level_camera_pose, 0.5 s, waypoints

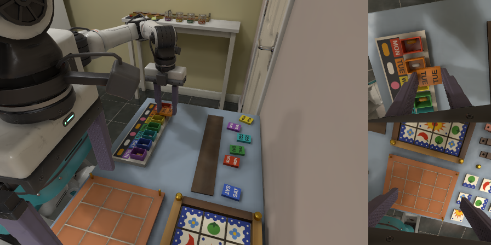R -134 281 169, 0 100 0, -14 0 -99, 128. L -51 446 638, 1 100 -1, 97 -1 -25, 47. Base. Camera 504, 2 62 78, 100 -3 0
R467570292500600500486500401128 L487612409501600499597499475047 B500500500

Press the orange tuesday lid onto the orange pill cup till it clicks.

R466570292500600500486500401128 L482613416500600499597500475039
